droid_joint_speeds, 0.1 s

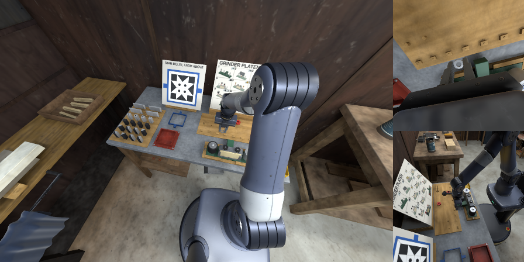R joints -15 41 89 0 50 16, 498 121 76, 0 0 -100, -1 -100 0, 23. Torso joints 467. Base. Camera 13 170 703, 57 13 -81, 22 -97 0

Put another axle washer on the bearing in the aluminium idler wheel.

[0.33, -0.44, 0.52, 0.00, -0.08, -0.33, 0.88, 0.000, 0.000, 0.000, 0.00]
